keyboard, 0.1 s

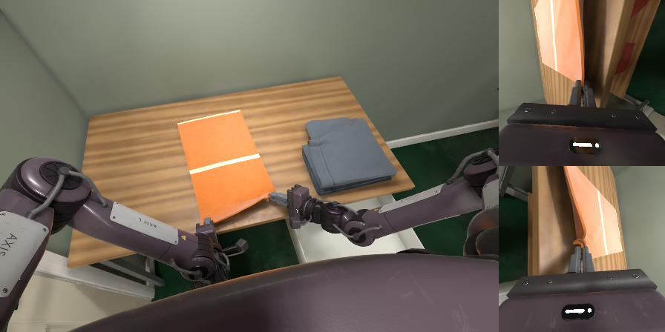R 80 724 344, -70 48 53, -13 -81 57, 3. L -127 723 254, -18 58 80, 13 82 -56, 3. Base. Head -14 57. Camera 1575, 0 84 54, 100 0 0

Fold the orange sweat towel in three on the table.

R> d1 z15 L> z15
